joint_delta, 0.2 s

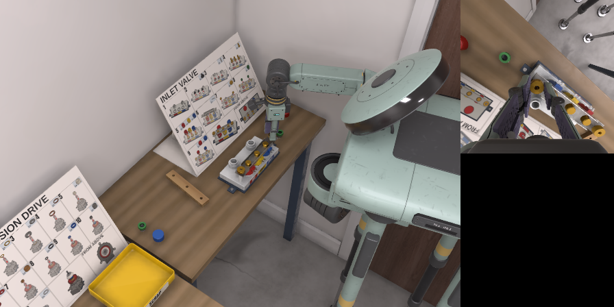R joints 115 109 -76 125 -67 90 -12, 471 -274 861, 0 0 -100, -41 91 0, 22. Torso joints 550. Base. Camera 175 967 2178, 22 -63 -75, -94 -35 2

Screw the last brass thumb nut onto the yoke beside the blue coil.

R503505498501503494812489 B500500500
